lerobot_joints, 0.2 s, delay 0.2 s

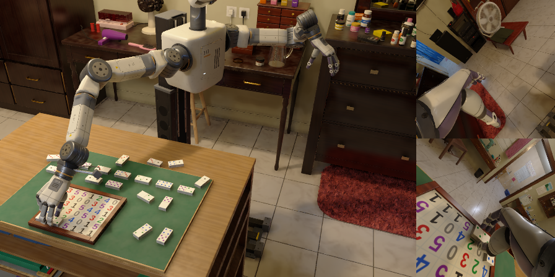R joints 49 106 -95 61 66 -24 58, 181 -934 866, -15 -24 -96, 36 -92 18, 31, tips 15 21 124, 24 67 126, 6 67 126, -10 43 56, -22 41 51. L joints 84 46 -53 107 63 -100 49, 569 214 1110, 0 0 -100, -100 0 0, 96, tips 15 12 123, 21 -106 124, 4 -106 125, -13 -107 122, -28 -104 102. Torso joints 649. Base. Camera 1151 -1399 1814, -50 67 -55, 80 60 2
{"right_j1.pos": 49.3, "right_j2.pos": 105.8, "right_j3.pos": -95.4, "right_j4.pos": 61.3, "right_j5.pos": 66.3, "right_j6.pos": -23.7, "right_j7.pos": 58.2, "right_grip.pos": 32, "right_thumb_x.pos": 14.6, "right_thumb_y.pos": 21.5, "right_thumb_z.pos": 124.4, "right_index_x.pos": 23.8, "right_index_y.pos": 67.4, "right_index_z.pos": 125.8, "right_middle_x.pos": 6.1, "right_middle_y.pos": 66.7, "right_middle_z.pos": 126.1, "right_ring_x.pos": -10.0, "right_ring_y.pos": 43.4, "right_ring_z.pos": 55.8, "right_little_x.pos": -21.7, "right_little_y.pos": 41.3, "right_little_z.pos": 51.0, "left_j1.pos": 83.5, "left_j2.pos": 45.8, "left_j3.pos": -53.3, "left_j4.pos": 107.2, "left_j5.pos": 63.0, "left_j6.pos": -100.3, "left_j7.pos": 49.3, "left_grip.pos": 100, "left_thumb_x.pos": 15.0, "left_thumb_y.pos": 12.0, "left_thumb_z.pos": 123.1, "left_index_x.pos": 21.1, "left_index_y.pos": -105.6, "left_index_z.pos": 124.2, "left_middle_x.pos": 4.0, "left_middle_y.pos": -106.2, "left_middle_z.pos": 125.3, "left_ring_x.pos": -12.6, "left_ring_y.pos": -106.9, "left_ring_z.pos": 121.5, "left_little_x.pos": -28.2, "left_little_y.pos": -104.4, "left_little_z.pos": 102.2, "t1.pos": 649.5, "forward.pos": 0.0, "left.pos": 0.0, "turn_left.pos": 0.0}

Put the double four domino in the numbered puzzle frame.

{"right_j1.pos": 51.9, "right_j2.pos": 111.8, "right_j3.pos": -94.7, "right_j4.pos": 68.4, "right_j5.pos": 71.3, "right_j6.pos": -18.8, "right_j7.pos": 44.9, "right_grip.pos": 45, "right_thumb_x.pos": 14.6, "right_thumb_y.pos": 17.6, "right_thumb_z.pos": 124.5, "right_index_x.pos": 23.9, "right_index_y.pos": 75.8, "right_index_z.pos": 125.9, "right_middle_x.pos": 6.1, "right_middle_y.pos": 75.6, "right_middle_z.pos": 125.7, "right_ring_x.pos": -9.9, "right_ring_y.pos": 40.7, "right_ring_z.pos": 62.7, "right_little_x.pos": -20.7, "right_little_y.pos": 39.2, "right_little_z.pos": 57.7, "left_j1.pos": 83.5, "left_j2.pos": 45.7, "left_j3.pos": -53.3, "left_j4.pos": 107.3, "left_j5.pos": 62.9, "left_j6.pos": -100.3, "left_j7.pos": 49.4, "left_grip.pos": 100, "left_thumb_x.pos": 15.0, "left_thumb_y.pos": 12.0, "left_thumb_z.pos": 123.1, "left_index_x.pos": 21.1, "left_index_y.pos": -105.6, "left_index_z.pos": 124.2, "left_middle_x.pos": 4.0, "left_middle_y.pos": -106.2, "left_middle_z.pos": 125.3, "left_ring_x.pos": -12.6, "left_ring_y.pos": -106.9, "left_ring_z.pos": 121.5, "left_little_x.pos": -28.2, "left_little_y.pos": -104.4, "left_little_z.pos": 102.2, "t1.pos": 650.7, "forward.pos": 0.0, "left.pos": 0.0, "turn_left.pos": 0.0}
